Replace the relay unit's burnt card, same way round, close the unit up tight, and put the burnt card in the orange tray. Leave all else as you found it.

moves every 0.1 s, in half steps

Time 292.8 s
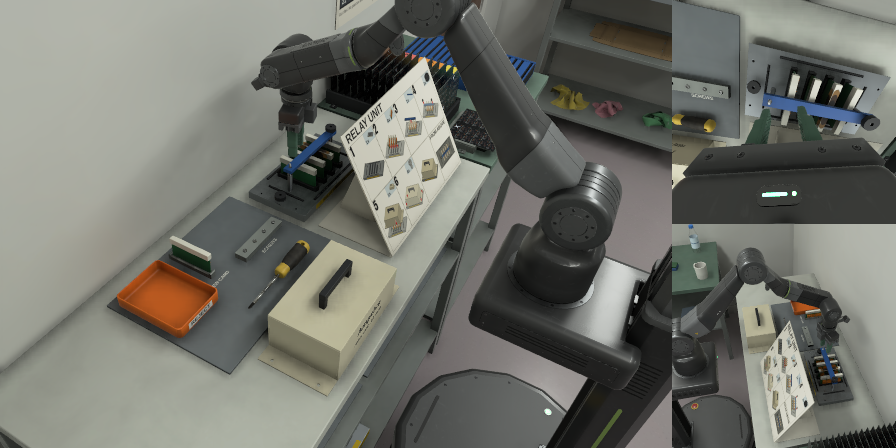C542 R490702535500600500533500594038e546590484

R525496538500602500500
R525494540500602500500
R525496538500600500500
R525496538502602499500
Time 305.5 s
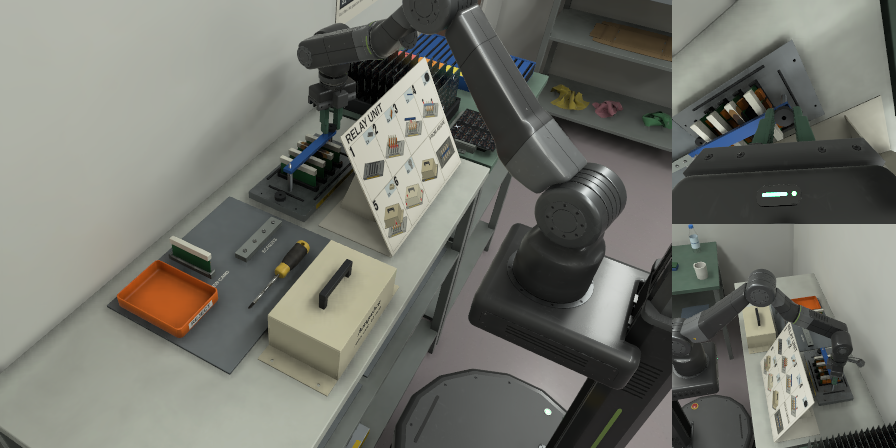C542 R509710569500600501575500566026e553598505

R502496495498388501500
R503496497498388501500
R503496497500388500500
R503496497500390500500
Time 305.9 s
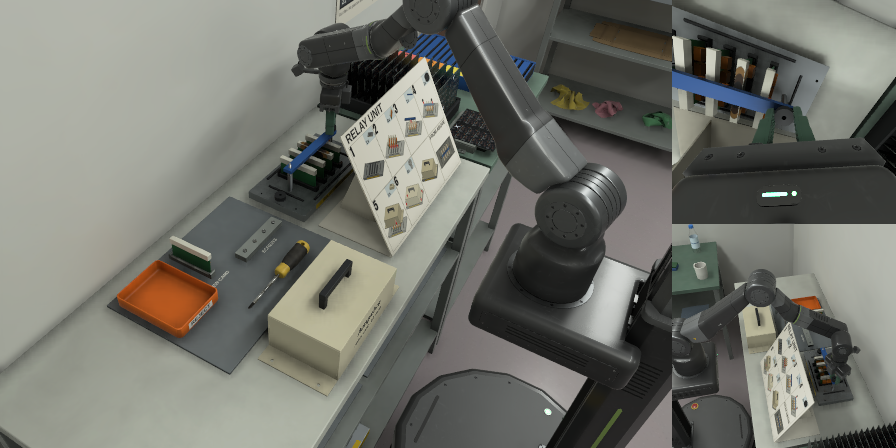C542 R509710568500600500502500600026e553598505

R503496497500390500500
R503496497500388500500
R503496497500388500500
R503496497500388500500
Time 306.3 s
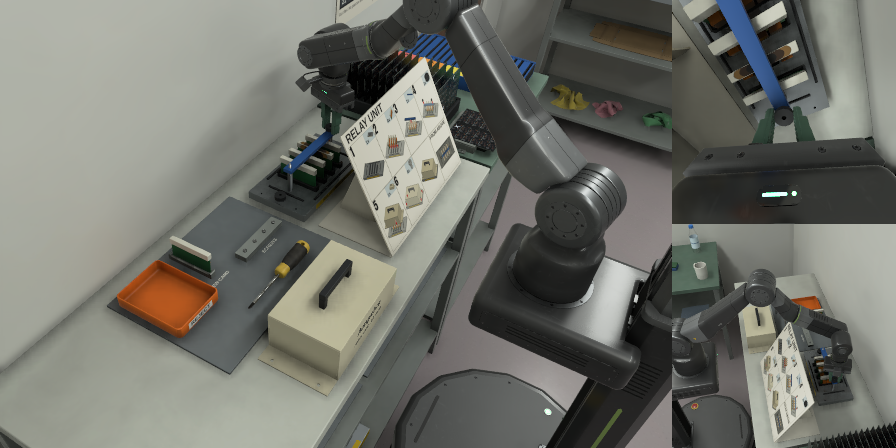C542 R509710568500600500435500576026e553598505

R503496497500388500500
R503496497500388500500
R503496497500388500500
R501496497500388500500
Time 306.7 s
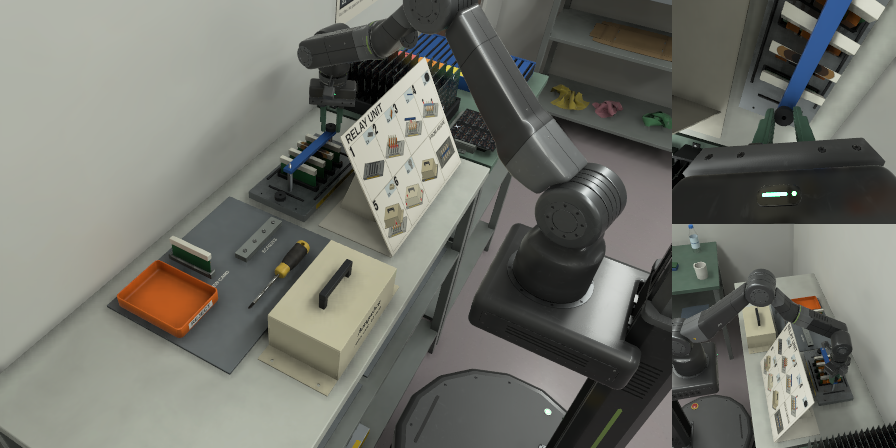C542 R509710568500600500400500493026e553598505

R501496497498396501500
R501496497498434501500
R501496497500476500500
hold
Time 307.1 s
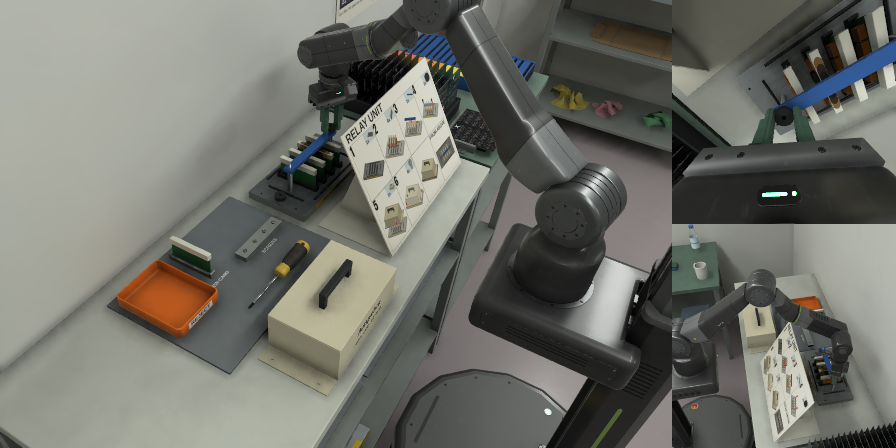C542 R510709568500600500416500446026e553599505

hold
R501496497500500500510
R501498497500508500508
R501498497500546500500
R501498497500588500500
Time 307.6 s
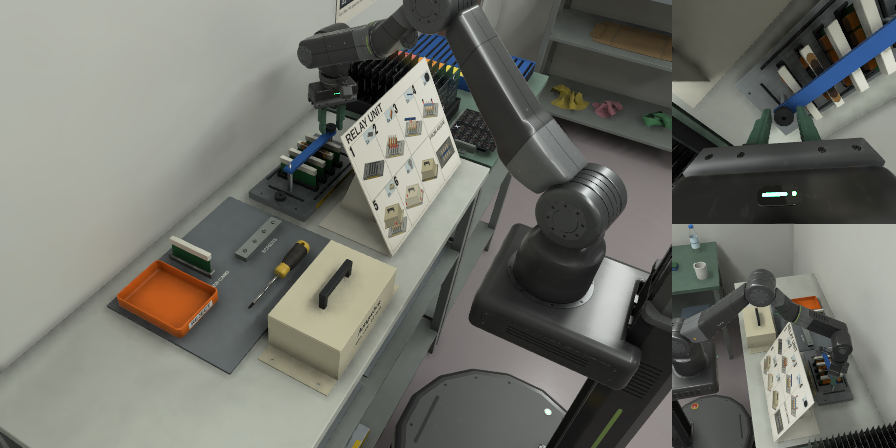C542 R510709568500600500406500467034e553599505

R502500499500608500500
R502500499502612499500
R501498497502612499500
R500498496500612500500
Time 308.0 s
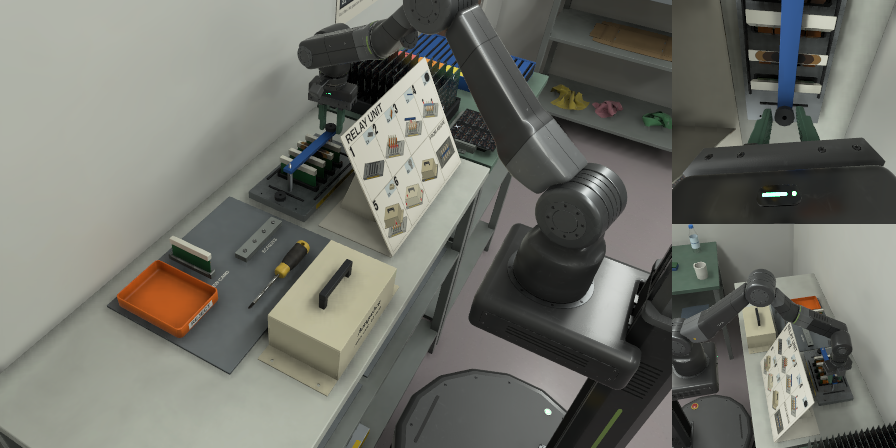C542 R510709568500600500412500547034e553598505

R501498497500612500500
R502498499500612500500
R501498497500610500500
R501498497500610500500
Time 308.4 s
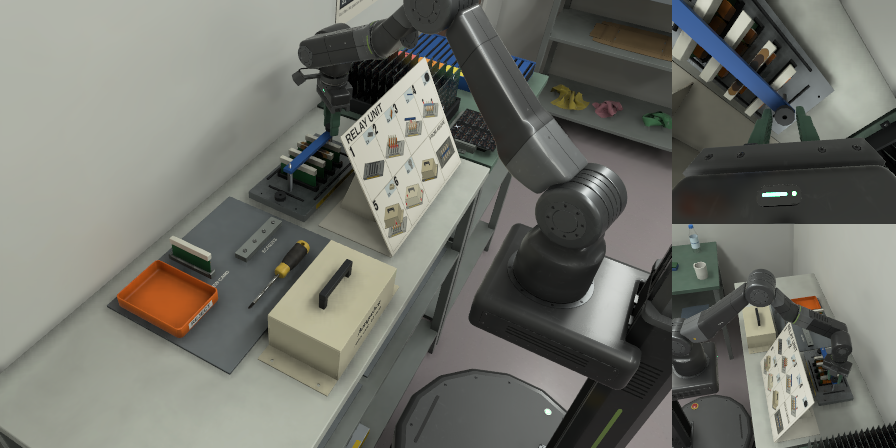C542 R510710568500600500475500597034e553598505

R499498498499612498500
R502498499499612498500
R501498497502612499500
R501498497502612499500
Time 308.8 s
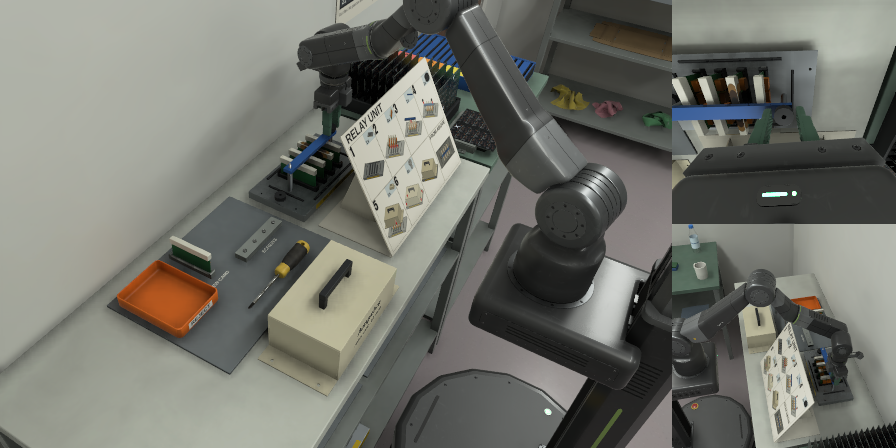C542 R510709568500600500555500584034e553599505

R501498497500612500500
R502498499500612500500
R501498497500612500500
R499498498500612500500
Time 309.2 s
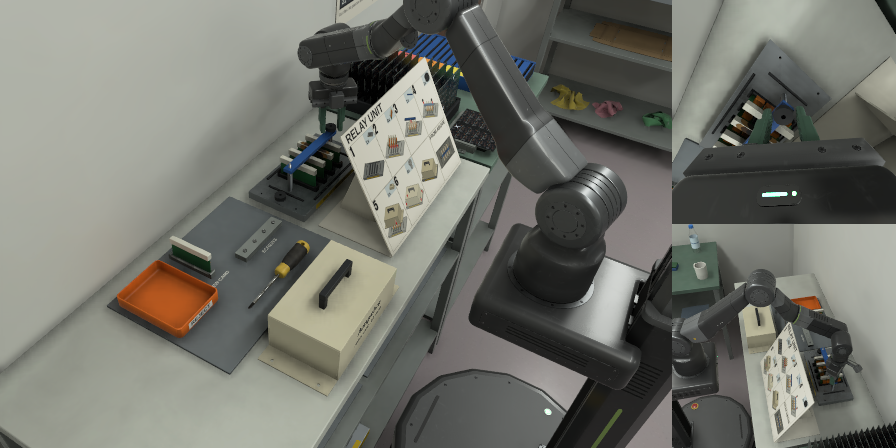C542 R510709568500600500599500515034e553599505

R501498497500612500500
R501498497502612499500
R501498497502612499500
R501498497500610500500
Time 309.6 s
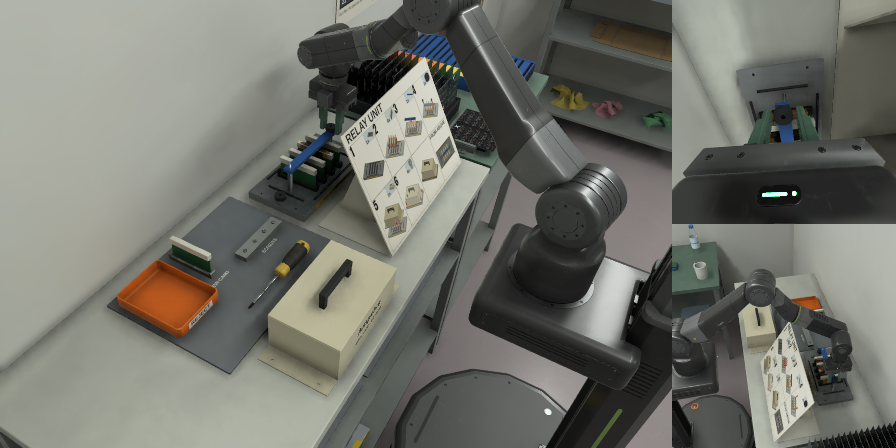C542 R510709568500600500578500437034e553598505

R502498499500610500500
R502498499500612500500
R499498498502612499500
R499498498502612499500
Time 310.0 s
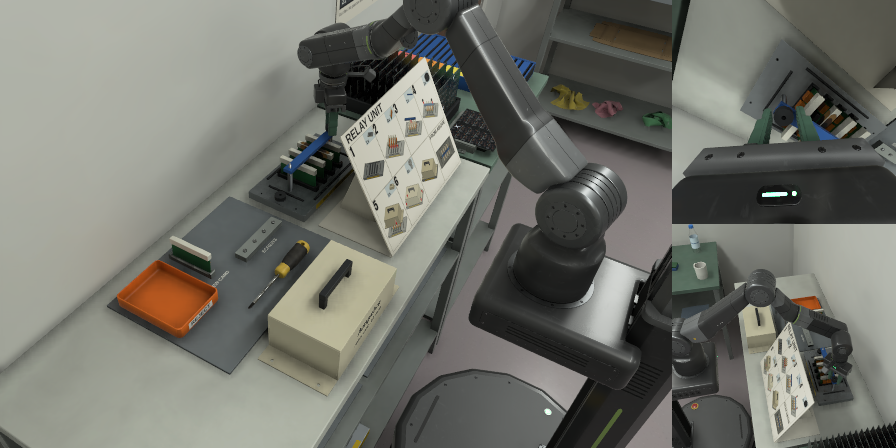C542 R510709568500600500517500401034e553599505

R501498497500612500500
R501500497500604500500
R501498497500566500500
R501498497
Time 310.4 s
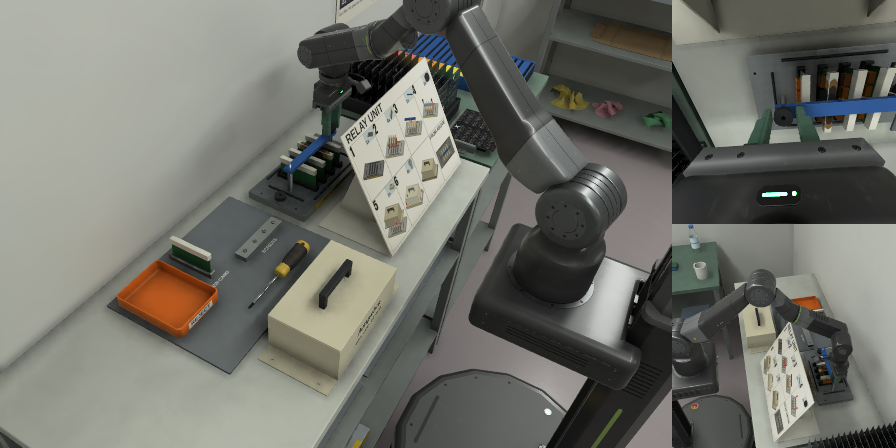C542 R510709568500600499448500414034e553599505

hold
R502498499502500499466
hold
hold
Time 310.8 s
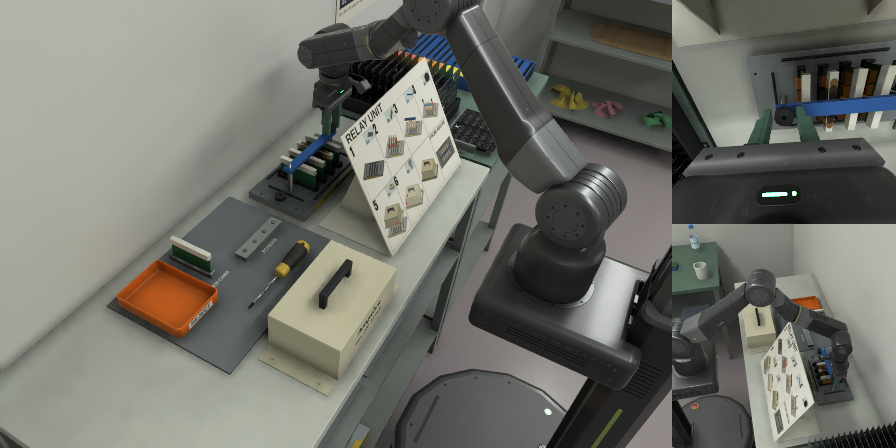C542 R510709568500600500448500415034e553599505

hold
hold
hold
R501498497500492500500
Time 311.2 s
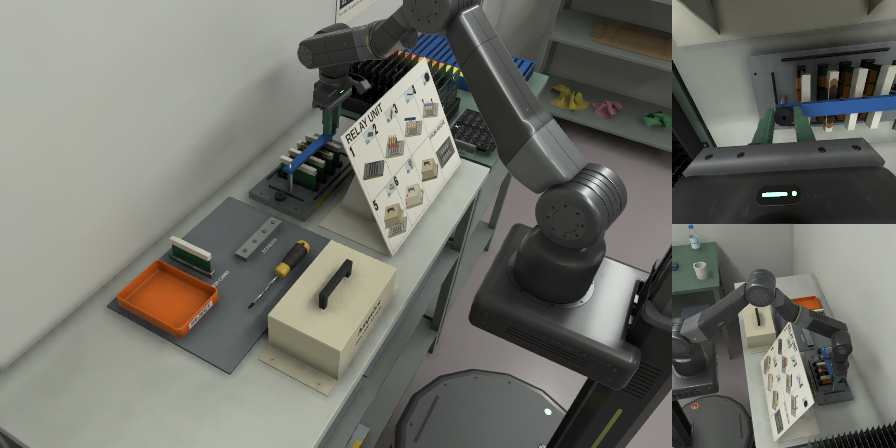C542 R510709568500600500449500414027e553599505

R501498497500454500500
R501498497500412500500
R501496497498392501500
R501496497498388501500
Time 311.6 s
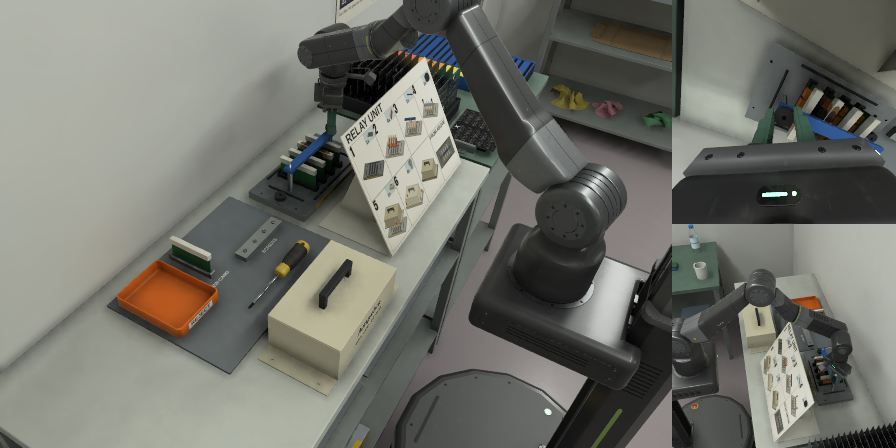C542 R510709568500600500510500401027e553598505

R501496497498388501500
R500496496498388501500
R500496496498388501500
R500496496498388501500
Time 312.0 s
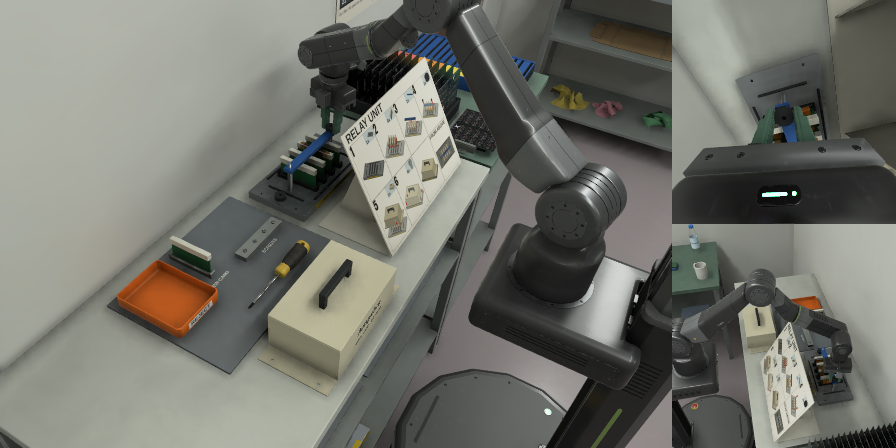C542 R510709569500600501580501441027e553598505

R500496496498388501500
R500496496497388499500
R502496495497388499500
R502496495497390499500
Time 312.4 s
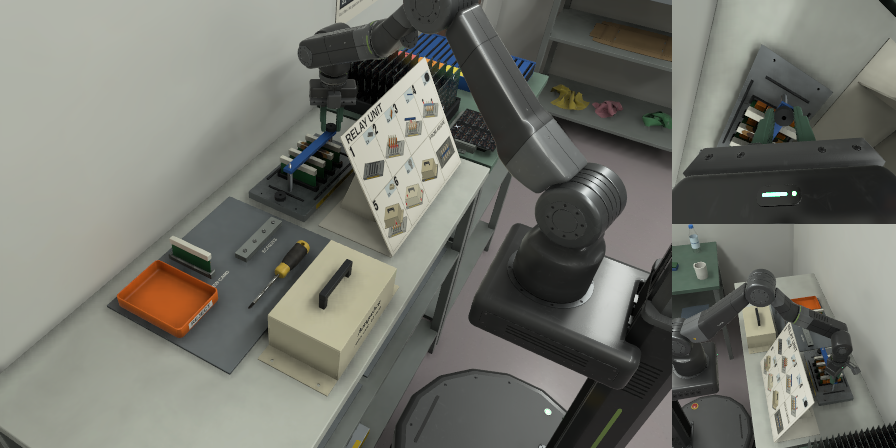C542 R509709569500600500598500520027e553598505

R502496495497390499500
R502496495500388500500
R502496495500388500500
R502496495499388498500
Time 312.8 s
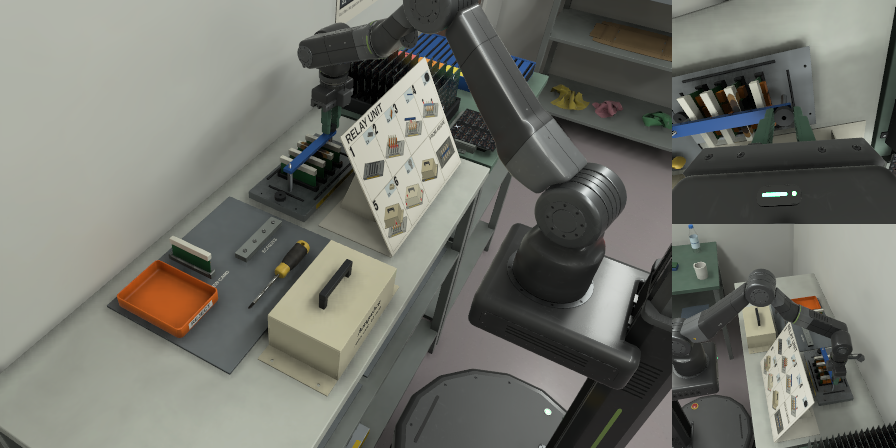C542 R509709568500600500552500585027e553598505

R502496495499388498500
R503496497497388499500
R503496497500388500500
R503496497500388500500
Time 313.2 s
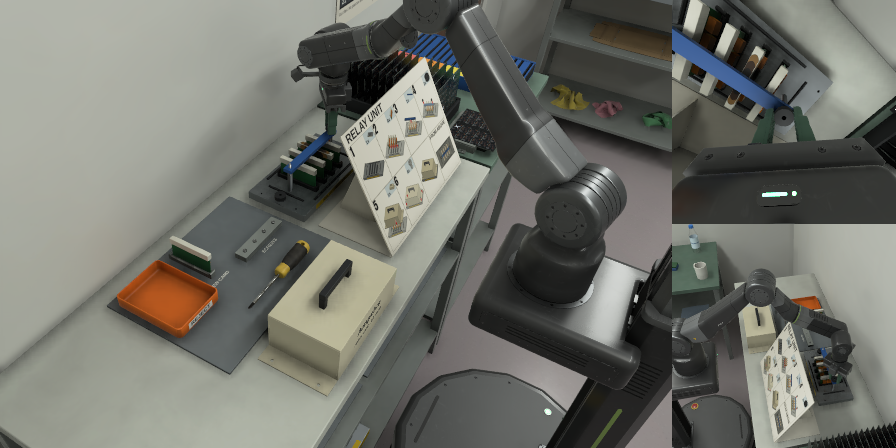C542 R509709568500600500472500596027e553598505

R503496497499388498500
R503496497500388500500
R503496497500388500500
R503496497500388500500
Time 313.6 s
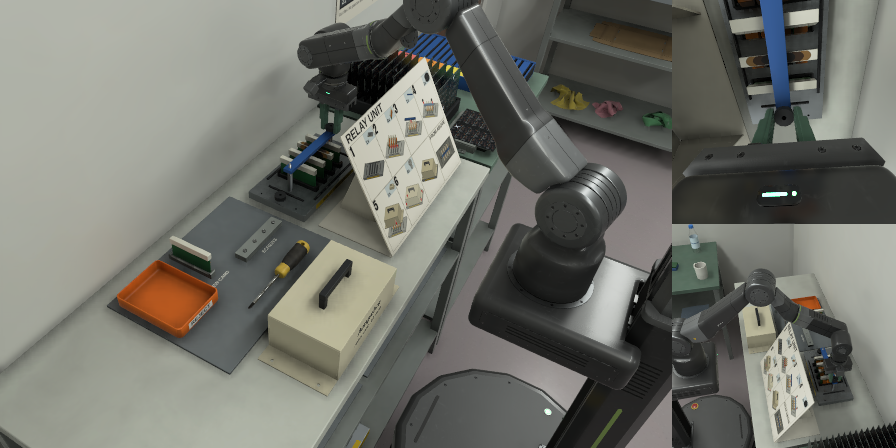C542 R509709568500600500410500543027e553598505

R503496497500388500500
R504496499500388500500
R502496499500388500500
R502496499500396500500
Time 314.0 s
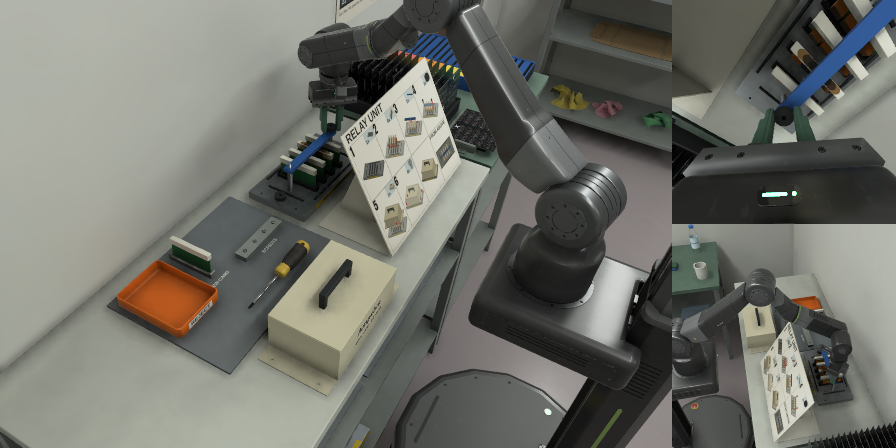C542 R510709568500600500407500463027e553598505

R501496497500434500500
hold
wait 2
R501496497500500500510
R501498497500508500507
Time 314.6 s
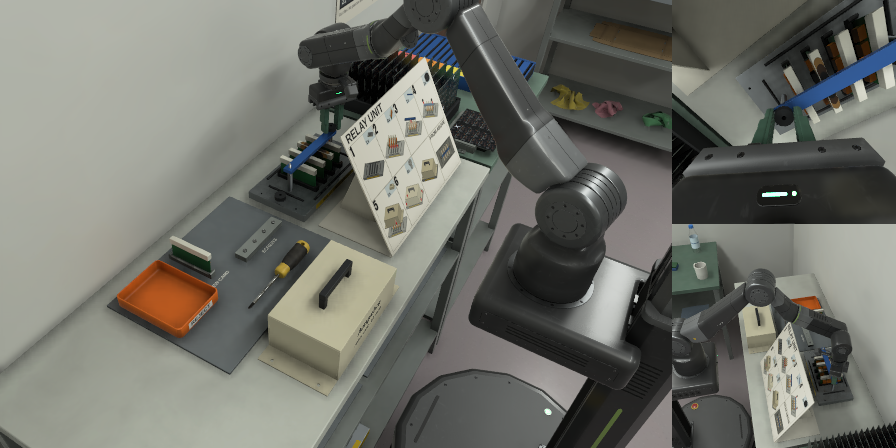C542 R510709568500600500416500446027e553598505

R501498497500546500500
R501498497500588500500
R501498497500608500500
R502498499499612498500
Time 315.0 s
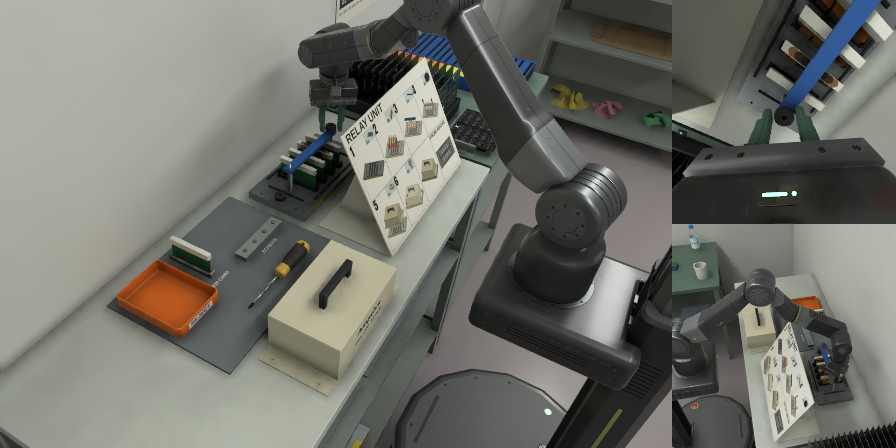C542 R510709568500600500400500497034e553598505

R502500499499612498500
R501500497500612500500
R501498497502612499500
R501496497502612499500
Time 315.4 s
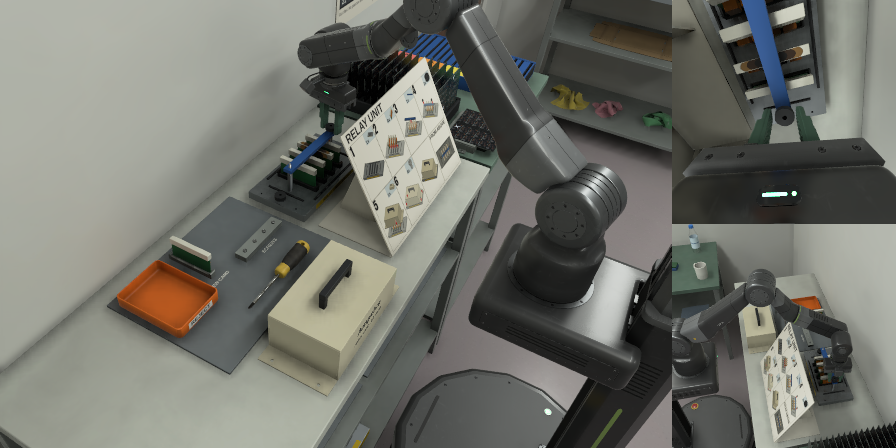C542 R510709568500600500431500572034e553598505

R501498497500612500500
R501498497500612500500
R502498499500610500500
R499498498500610500500
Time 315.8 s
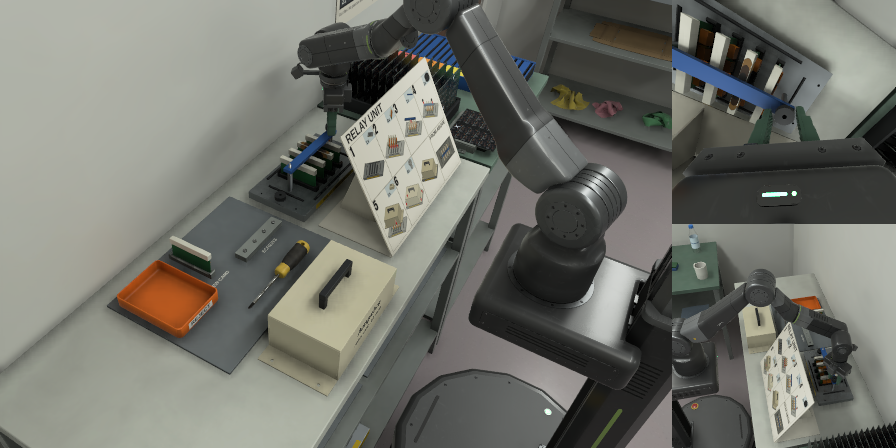C542 R510709568500600500506500600034e553598505

R501498497500612500500
R501500497500612500500
R501498497502612499500
R501498497502612499500
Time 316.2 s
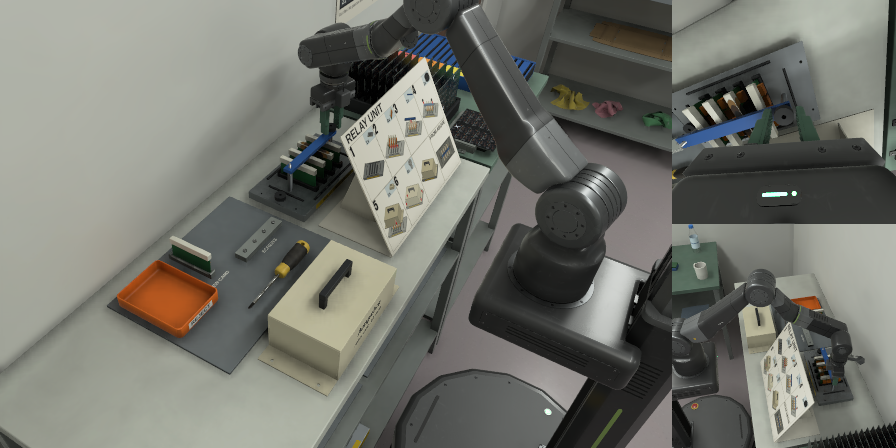C542 R510709568500600500578500563034e553598505

R501498497500612500500
R502498499500612500500
R500498500500612500500
R499498498500612500500
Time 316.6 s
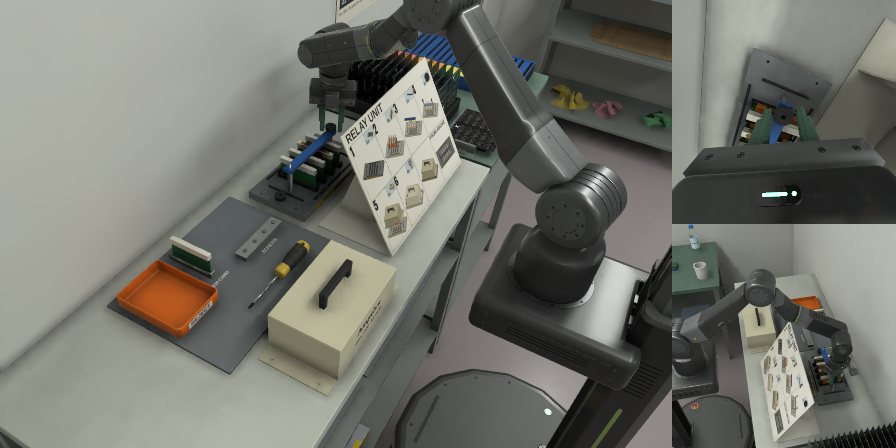C542 R510709568500600500599500484034e553598505

R501498497500612500500
R501498497500612500500
R501498497500612500500
R501498497502610499500
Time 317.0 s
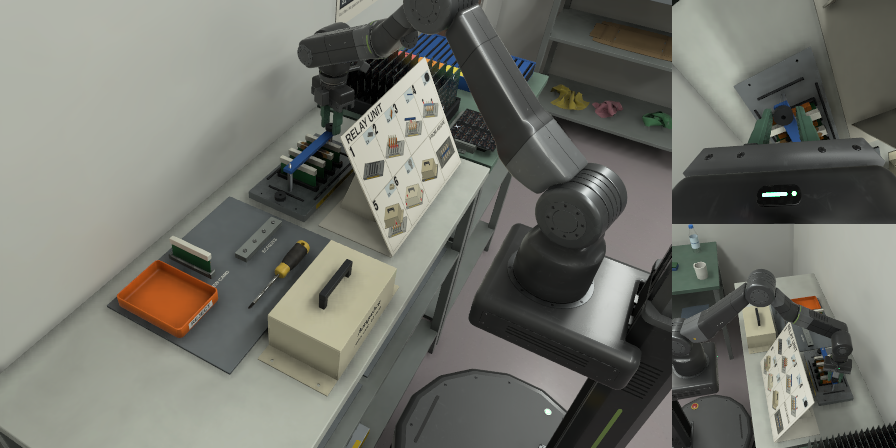C542 R510709568500600499555500416034e553599505

R502498499502610499500
R501498497500612500500
R501498497500612500500
R501498497502604499500
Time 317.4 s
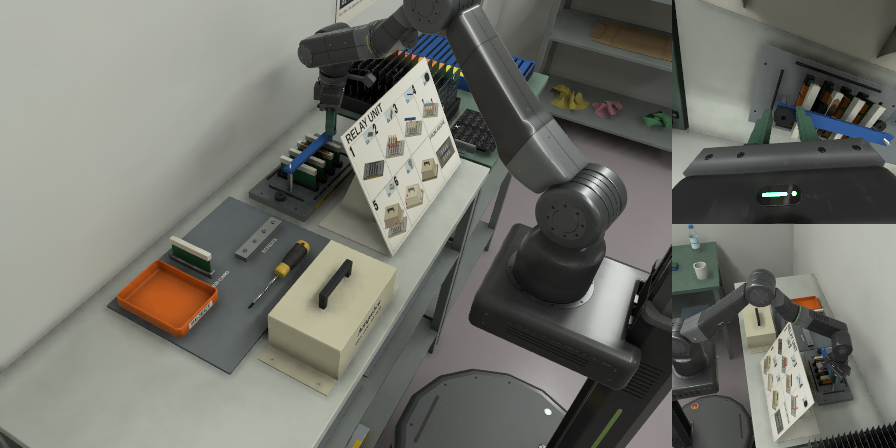C542 R510709568500600500485500401034e553598505

R501498497502566499500
R501498497500524500500
hold
R500498500500500500466
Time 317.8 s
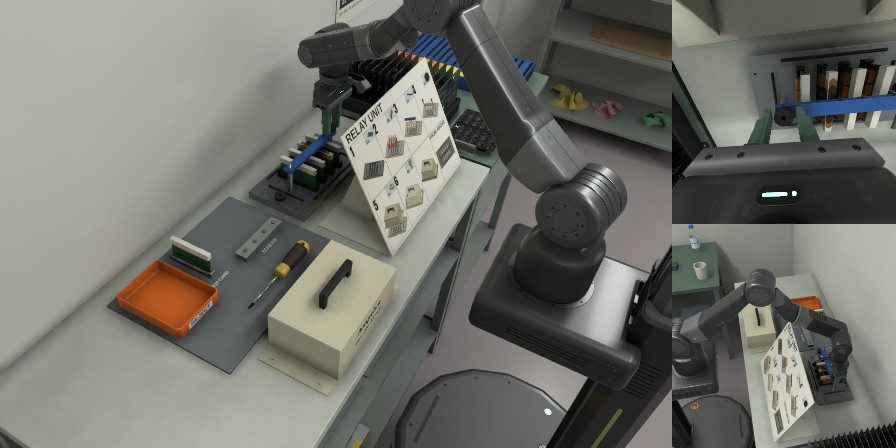C542 R510709568500600500448500415034e553598505

hold
hold
hold
hold
hold
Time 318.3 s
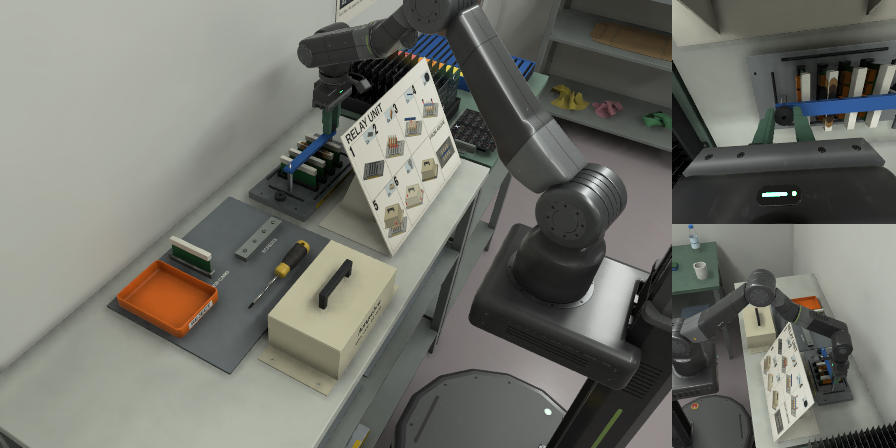C542 R510709568500600500448500415026e553599505

R501498497500492500500
R501498497500454500500
R501498497500412500500
R501498497500392500500
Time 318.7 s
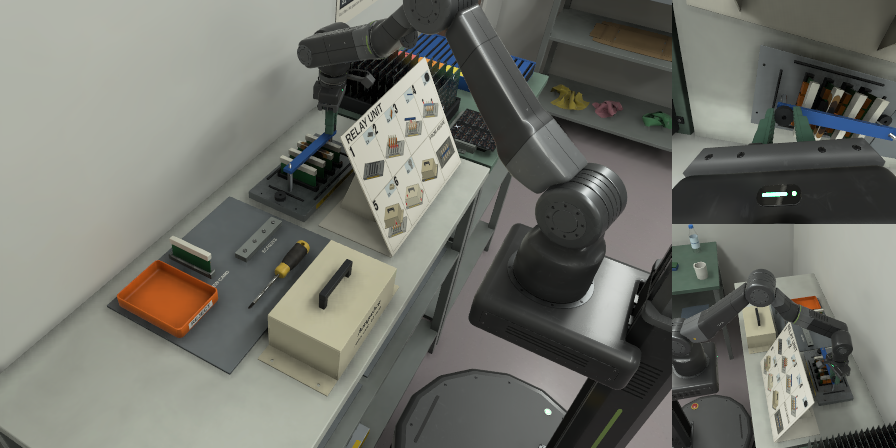C542 R510709568500600500489500401026e553598505

R501496497500388500500
R501496497498388501500
R501496497498388501500
R501496497498388501500
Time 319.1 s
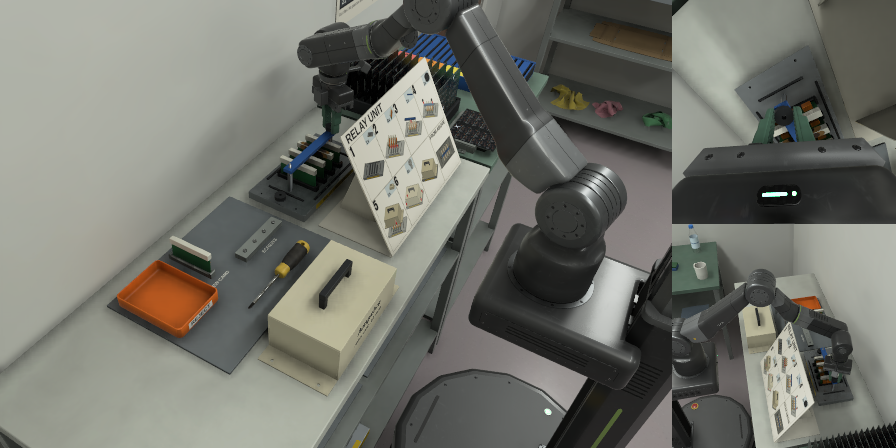C542 R510709568500600500558500419026e553598505

R501496497500388500500
R501496497500388500500
R501496497498388501500
R503496497498388501500
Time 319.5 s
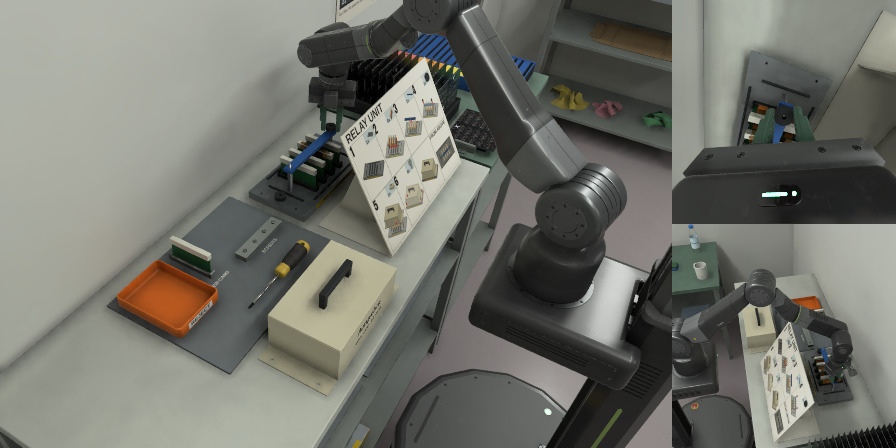C542 R509709568500600500600500499026e553598505

R503496497500388500500
R503496497500388500500
R503496497498388501500
R503496497498388501500
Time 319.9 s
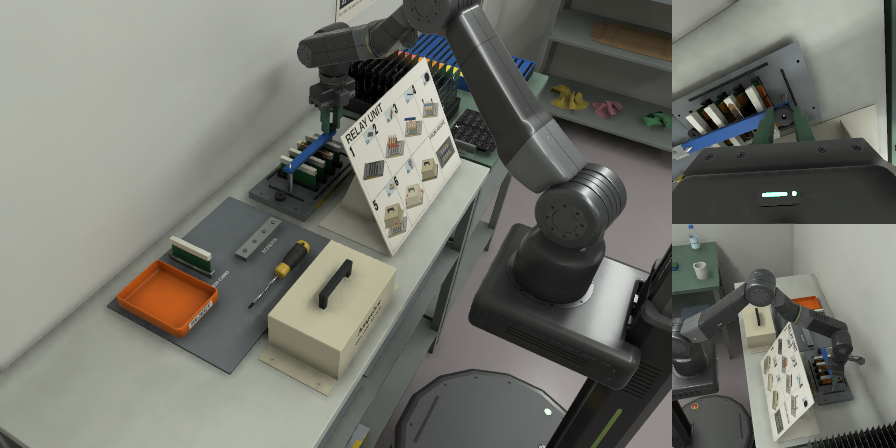C542 R509709568500600500575500566026e553598505

R503496497498388501500
R503496497498388501500
R503496497498388501500
R503496497500390500500
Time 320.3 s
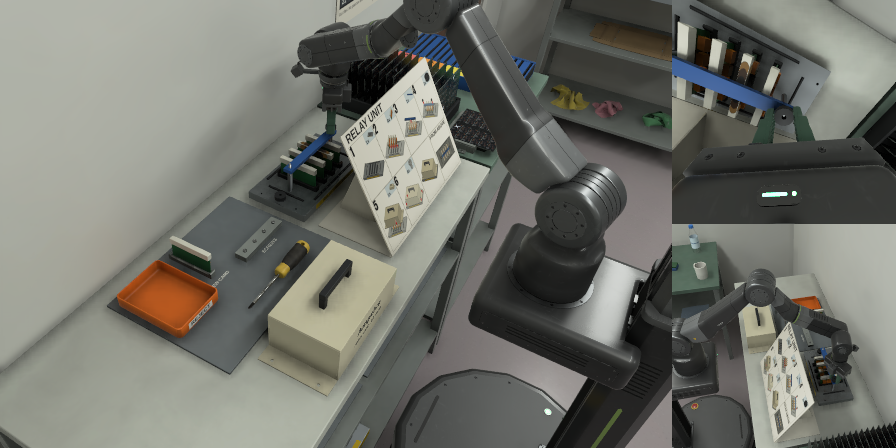C542 R509709568500600500502500600026e553598505

R503496497500390500500
R503496497500388500500
R503496497500388500500
R503496497500388500500
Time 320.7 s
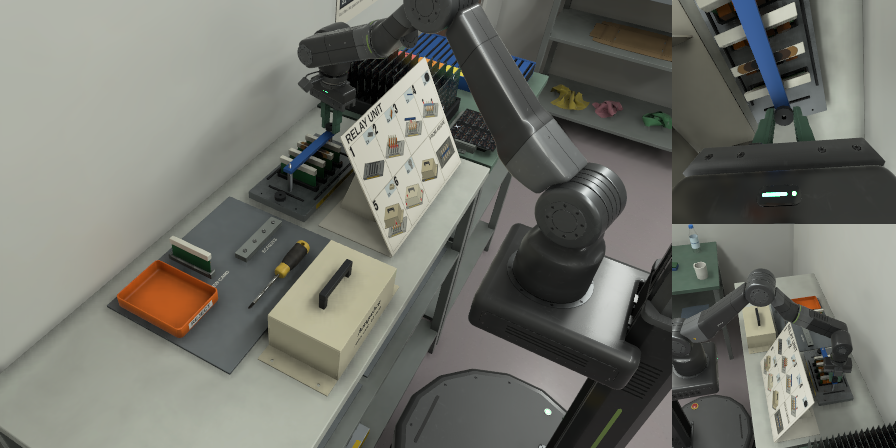C542 R509709568500600500421500561026e553598505

R503496497500388500500
R503496497500388500500
R503496497500388500500
R503496497500388500500
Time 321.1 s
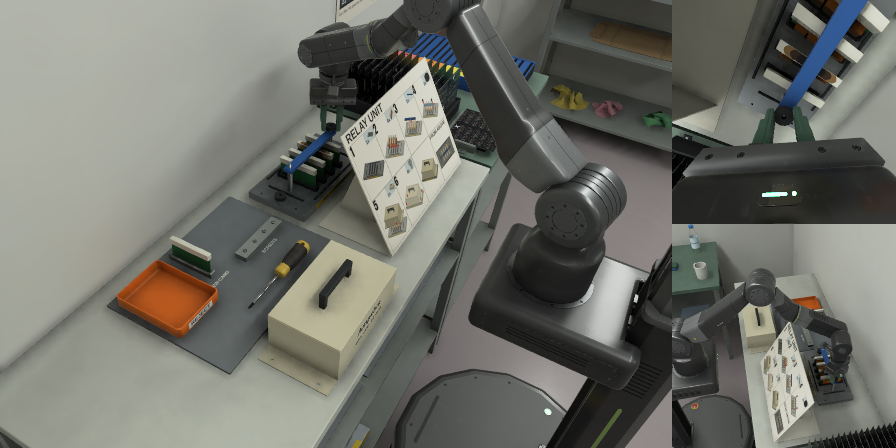C542 R509709568500600500402500483026e553598505

R501496497500396500500
R501496497500434500500
hold
R501496497500496500500
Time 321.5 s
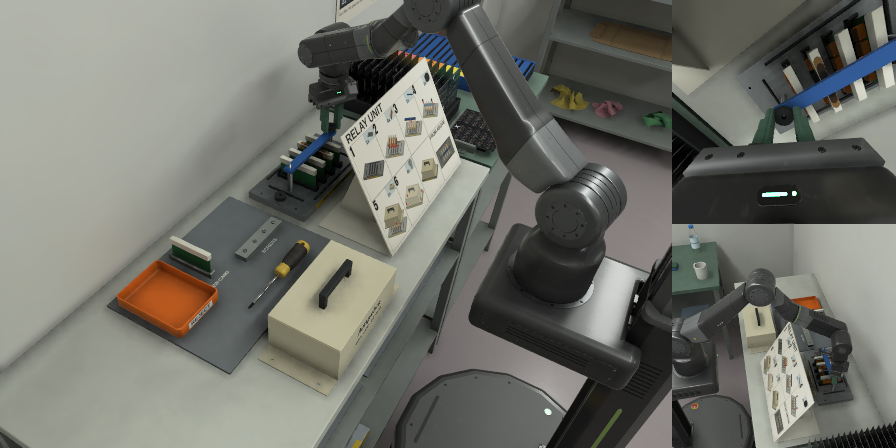C542 R509709568500600501416500446026e553598505

hold
hold
R503498497500500500510
R503498497500508500508
R503498497499546498500
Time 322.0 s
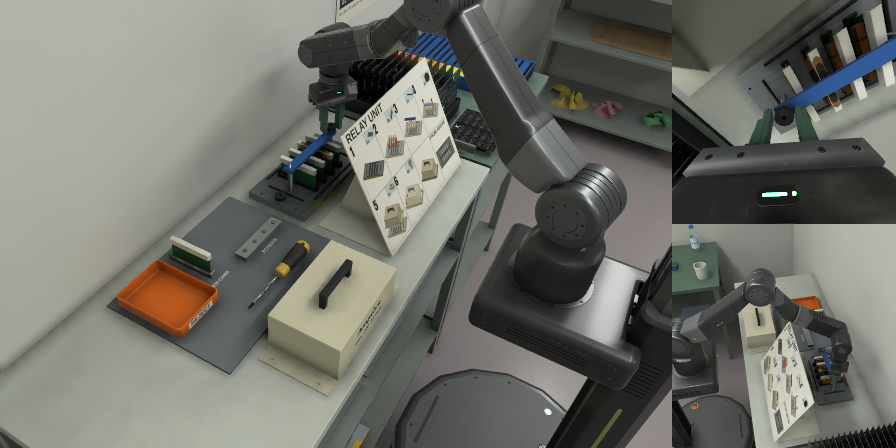C542 R510709568500600500413500451036e553598505

R501498497500588500500
R499500498500606500500
R501500497500610500500
R501498497500612500500
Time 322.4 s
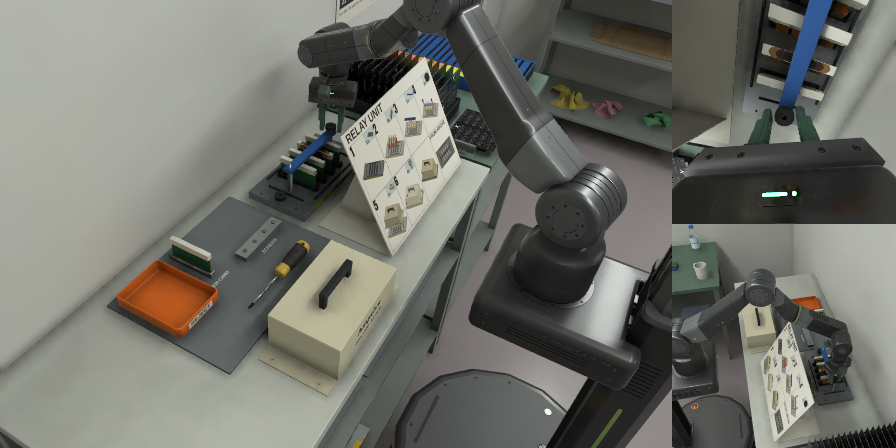C542 R510709568500600500404500527034e553598505

R501498497500612500500
R502498499500610500500
R502498499500610500500
R501498497500612500500
